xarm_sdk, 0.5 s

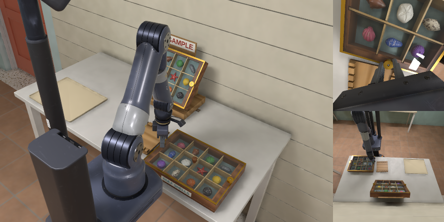R 384 80 866, 0 -1 -100, -81 -59 0, 25. Base. Camera -450 -535 1840, 64 46 -61, 60 -80 3
arm.set_servo_cartesian([384.3, 80.2, 866.3, -180.0, -0.4, -54.1])
arm.set_gripper_position(195)
base.move(0.0, 0.0, 0.0)

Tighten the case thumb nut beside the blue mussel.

arm.set_servo_cartesian([384.6, 79.6, 865.7, -180.0, -0.1, -71.8])
arm.set_gripper_position(126)
base.move(0.0, -0.2, 0.0)
